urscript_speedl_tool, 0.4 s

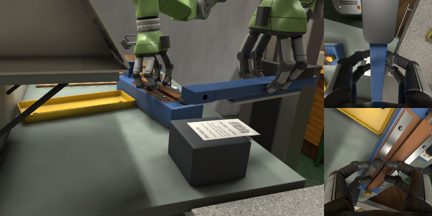R -7 217 739, 15 99 -7, 47 0 88, 28, tips 19 -22 131, 18 22 130, -18 22 131, -18 -22 131. L 203 132 518, 0 100 0, 52 0 -86, 29, tips 18 22 146, 18 -23 146, -18 -23 146, -18 22 146. Base. Camera 292, 2 35 94, 100 -5 0

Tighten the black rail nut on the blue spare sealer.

speedl(in_tool([0.017, 0.034, -0.002, -0.39, 0.01, -2.19]), a=5) # right
rq_move(199) # right
set_thumb([0.000, 0.000, 0.000]) # right
set_index([0.000, 0.000, 0.000]) # right
set_middle([0.000, 0.000, 0.000]) # right
set_ring([0.000, 0.000, 0.000]) # right
speedl(in_tool([0.000, 0.000, 0.000, 0.00, 0.00, 0.00]), a=5) # left
rq_move(226) # left
set_thumb([0.000, 0.000, 0.000]) # left
set_index([0.000, 0.000, 0.000]) # left
set_middle([0.000, 0.000, 0.000]) # left
set_ring([0.000, 0.000, 0.000]) # left
set_base([0.000, 0.000, 0.000])
